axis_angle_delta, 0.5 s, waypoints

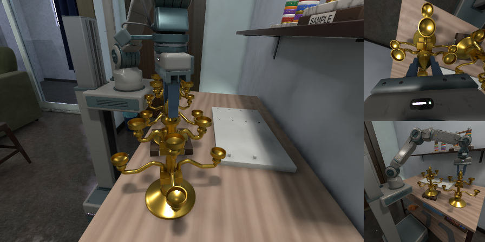R 376 -523 285, 1 0 -100, -41 91 0, 31. Base. Camera 439 -885 439, -9 89 -45, 99 12 3

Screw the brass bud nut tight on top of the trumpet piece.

position: 0.1 0.2 0.0; rotation: 0.89 -0.45 -0.03 0.2; gripper: 5.0
